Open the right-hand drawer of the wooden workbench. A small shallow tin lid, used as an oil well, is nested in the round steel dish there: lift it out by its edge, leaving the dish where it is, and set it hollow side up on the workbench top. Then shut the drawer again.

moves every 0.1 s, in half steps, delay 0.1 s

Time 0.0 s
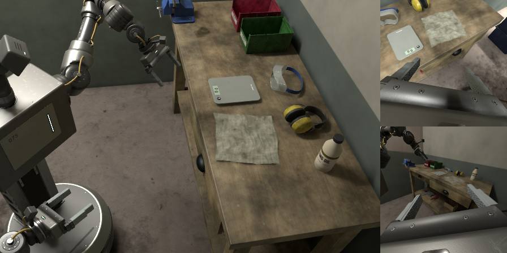C549 R435755392565507576573466441110e342786320 L499756533563573474448515416110e421715601

hold
R500496500 L500496500
R500490500e500490500 L500490500e500490500
R500478500e500478500 L500478500e500478500
R500468500e497466501 L500466500e502466501
R498458499e500458500 L500458500e500458500
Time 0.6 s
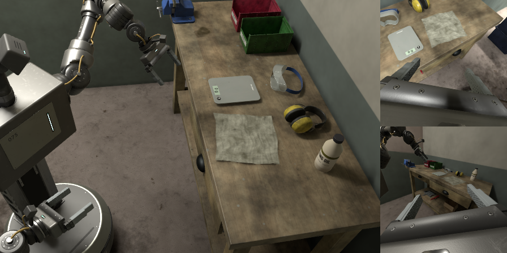C549 R435754392565507576573466441110e342784320 L499755533563573474448515416110e421713601

R498448499e503452499 L500448500e498452499
R500446500e504450497 L500446500e496450498
R500450500e503452499 L498450499e498452499
R500452500e500454500 L498452499e498454499
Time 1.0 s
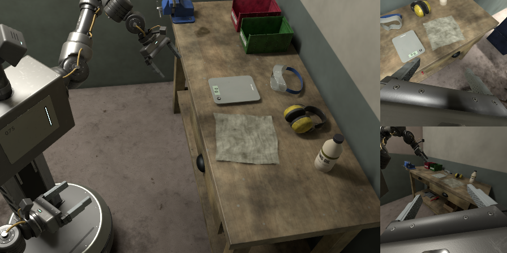C549 R435743392565507576573466441110e342774320 L499744533563573474448515416110e421703601

R500456500e500456500 L500456500e500456500
R500456500e500456500 L500456500e500456500
R500458500e500458500 L500458500e502458501
R500454500e500456500 L500456500e500456500
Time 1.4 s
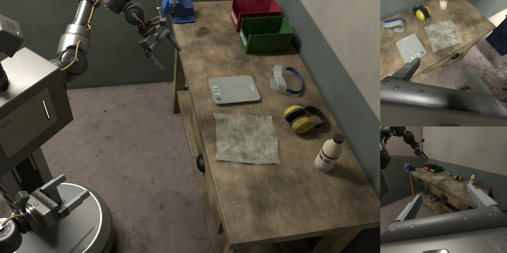C549 R435734392565507576573466441110e342765320 L499735533563573474448515416110e421694601

R500456500e500456500 L500456500e500456500
R500458500e500458500 L500458500e500458500
R500460500e498460499 L500460500e500460500
R500460500e500460500 L500460500e500460500
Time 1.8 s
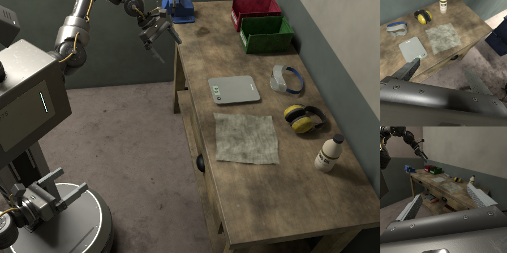C549 R435726392565507576573466441110e342757319 L499728533563573474448515416110e421686601

R500458500e500458500 L500458500e500458500
R500458500e499458502 L500458500e500458500
R500458500e499458502 L500458500e500458500
R500458500e499458502 L500458500e500458500
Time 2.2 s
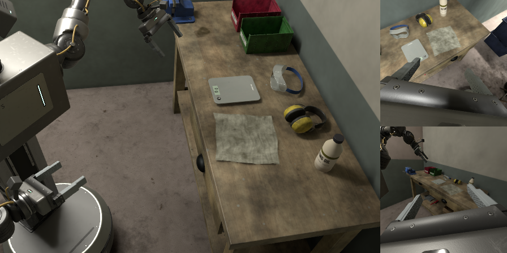C549 R435718392565507576573466441110e342749319 L499720533563573474448515416110e421678601

R500456500e500456500 L500458500e500458500
R498458499e498458499 L500458500e500458500
R498458499e500458500 L498458499e500458500
R500460500e500460500 L498458499e500458500
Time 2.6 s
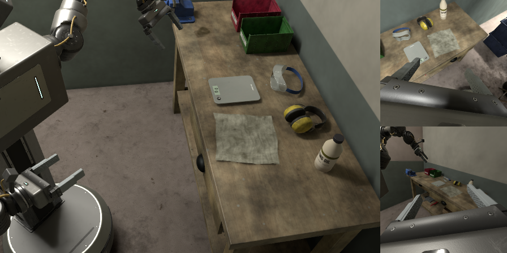C549 R435709392565507576573466441110e342740319 L499710533563573474448515416110e421669601

R500460500e499460502 L500460500e502460501
R500468500e495462502 L500468500e503464504
R500478500e495474502 L500480500e503476504
hold
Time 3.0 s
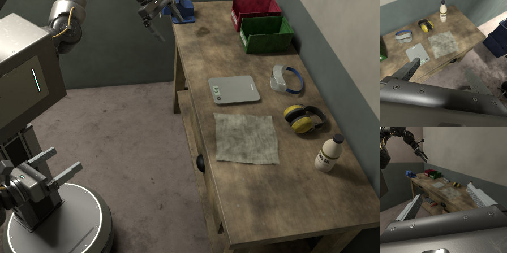C549 R435701392565507576573466441110e342732320 L499703533563573474448515416110e421661601

L500496500
hold
R500498500
hold
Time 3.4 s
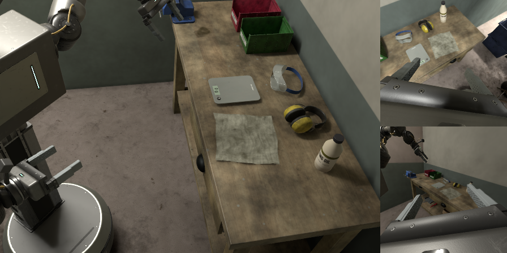C549 R435700392565507576573466441110e342731320 L499702533563573474448515416110e421660601

hold
L512512497498498499500
L528528491496494498500
L552552485495492497500
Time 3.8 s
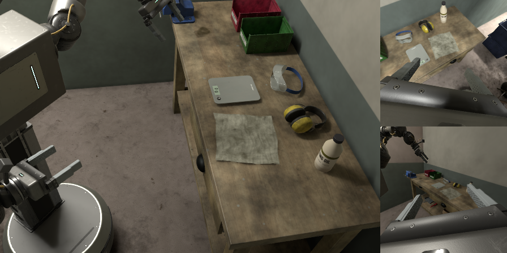C549 R435700392565507576573466441110e342731320 L500703532564573474449515416110e422660601

L568570479495488497500
L575584473493486497500
L572590470493484497500
L566594469493482497500
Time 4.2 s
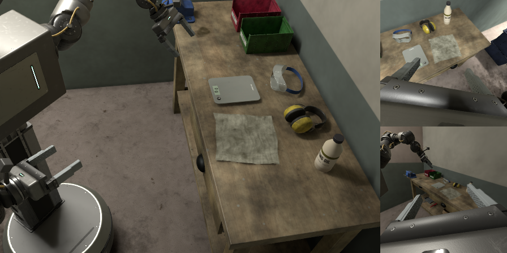C549 R436700392565507576573466441110e342731320 L513717528567571476456512411110e438667600

L562598467493482497500
L558602466493482497500
L552604465493482497500
L546608464494482495500
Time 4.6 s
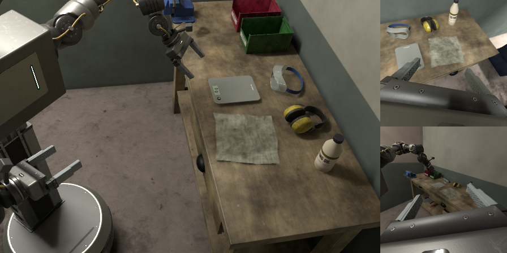C549 R435700392565507576573466441110e342731320 L524734522570569480465508407110e457682594

L538610461495482496500
L530610459495482497500
L521610459495482497500
L513614459496482498500
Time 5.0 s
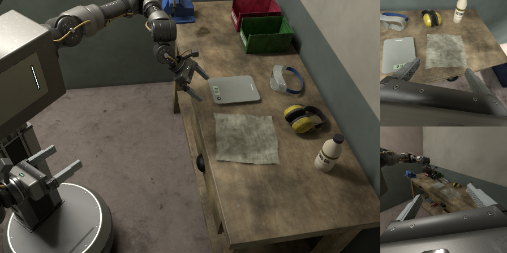C549 R435700392565507576573466441110e342731320 L532755515573566486477505403110e470704585

L506614459497482496500
L499614455497482496500e508600451
L494612457496482498500
L486610456496482498500
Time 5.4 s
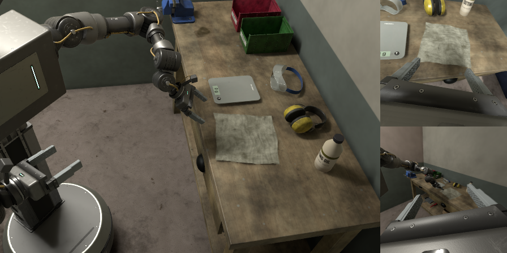C549 R435700392565507576573466441110e342731320 L534778506576565494489503401110e474725576

L478610457496482498500
L474608457498482499500
L470604460498484499500
L469602459499484497500
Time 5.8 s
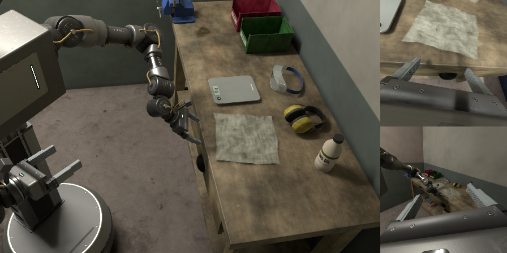C549 R435700392565507576573466441110e342731320 L530800498576565502502501400110e474739567

L468602460499486497500
L466602460500486500500
L465596461500486500500
L470578470500488500500
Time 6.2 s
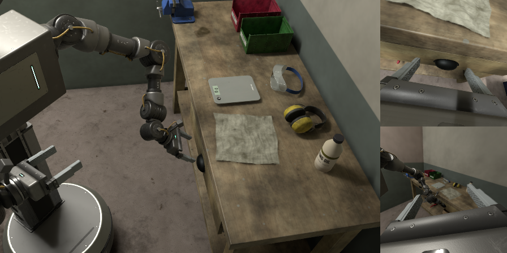C549 R436700392565507576573466441110e342731320 L523823489576564511514500401110e481745550

L479552479500492500500
L489528490
L494512495
hold
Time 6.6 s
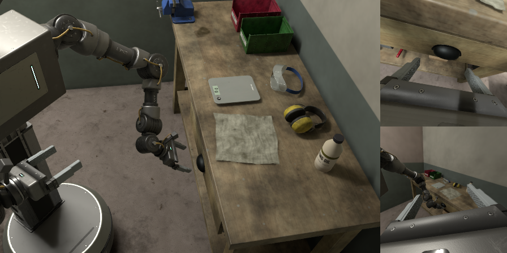C549 R435700392565507576573466441110e342731320 L520833485576564515519500402110e479753540

hold
L500500500
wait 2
L516508503
L534518503
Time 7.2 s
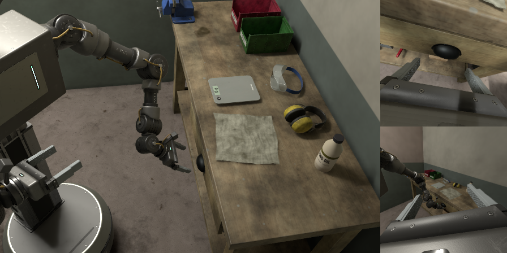C549 R435700392565507576573466441110e342731320 L520833485575564515519500402110e479753540

L556532504500502500500
L565538504500504500500
L559536506
L540526504
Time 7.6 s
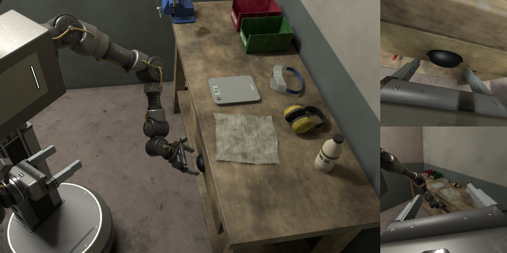C549 R435700392565507576573466441110e342731320 L531839486576564514517501402110e478755538

L521514503
hold
hold
hold
hold
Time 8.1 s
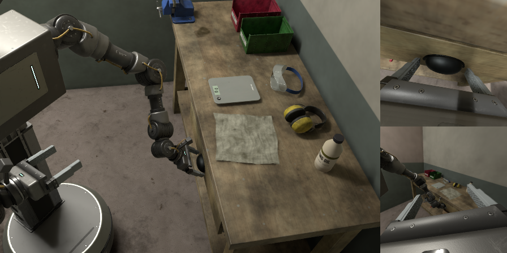C549 R435700392565507576573466441110e342731320 L535842486576564513517500401110e478756535

L500500500500502500460
L498500499500502500460
L498500499500500500460
L500500500500500500460
L500500500500500500490
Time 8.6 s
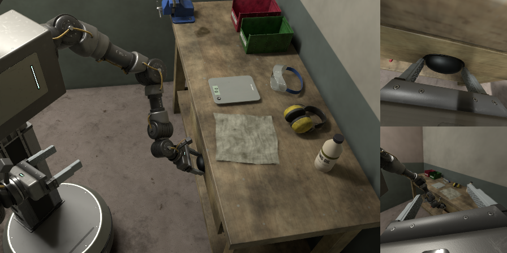C549 R435700392565507576573466441110e342731320 L535842486576564513516500401092e478756536

L500500500500500500490
L492500498499500502490
L478500496
L455500492498500504500
L430500489
L409500486497500507500
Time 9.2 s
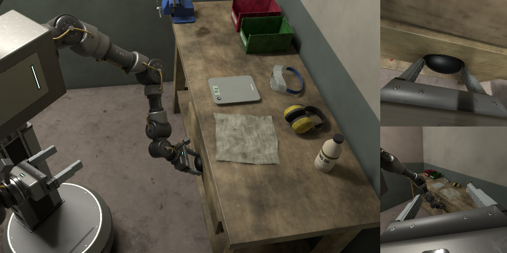C549 R436700392565507576573466441110e342731320 L531842485576564513516500401092e478756536

L395500484498500510500
L389500483498500510500
L385500481498500510500
L387500482496500509500
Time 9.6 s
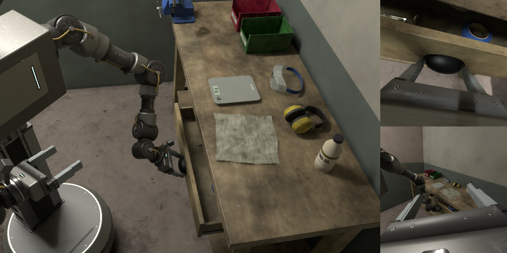C549 R436700391565507576573466441110e342731320 L512842482573567513517501401092e477758536

L386500484496502509500
L386498484496502509500
L382498484497502512500
L382498484498502510500
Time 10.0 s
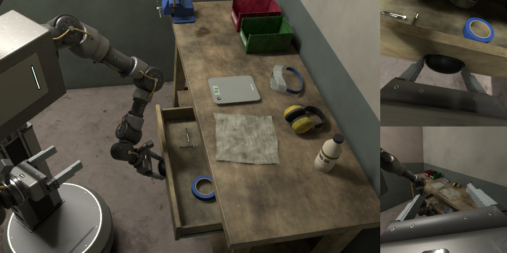C549 R436700391565507576573466441110e342731320 L490842478570570513517501402091e475760531

L382498487496502509500
L391498488497502507500
L400498491497504507500
L421498494497504507500
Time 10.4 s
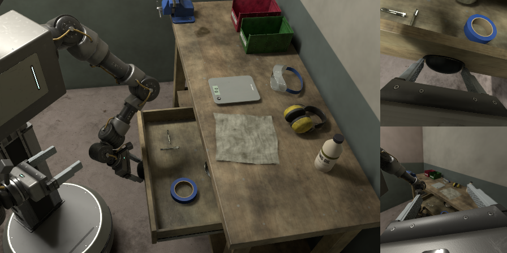C549 R436700391565507576573466441110e342731320 L468842474566574512518500402092e471766523

L441498499e490510480
L463498503498504504500e495504487
Le502500496
L494498508
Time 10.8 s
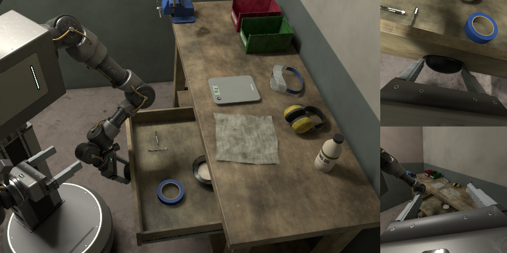C549 R436700391565507576573466441110e342731320 L456842472564576512518500402092e468769518

L498498510499502502500
hold
hold
L499500502500500500500
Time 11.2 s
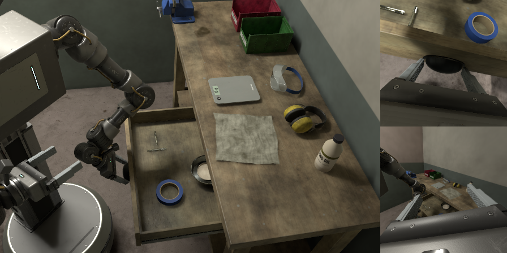C549 R436700391565507576573466441110e342731320 L455842471564576511518500402092e468770518

hold
hold
hold
L500500500
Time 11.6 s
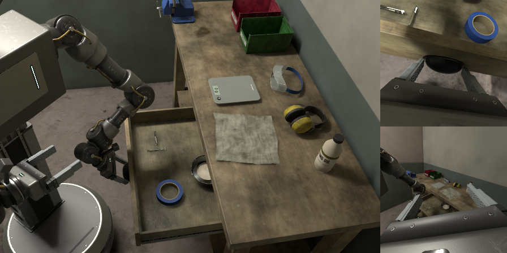C549 R435700392565507576573466441110e342731320 L455842471564576511518500402092e468770518

hold
hold
hold
L500500500500500500518
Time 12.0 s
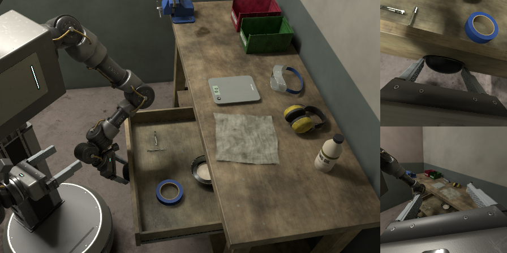C549 R435700392565507576573466441110e342731320 L455842471564576511518500402092e468770518

hold
hold
hold
hold
